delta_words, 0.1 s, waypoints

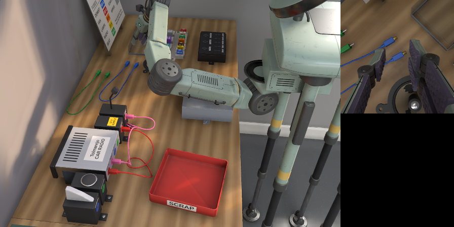R -138 823 1410, -39 86 32, 76 11 64, 32. Base. Camera 960, 0 66 75, 100 0 0

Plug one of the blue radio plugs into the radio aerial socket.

R right 2 down 9 near 3 tipnear 7 cw 15 tipleft 4 B500501500
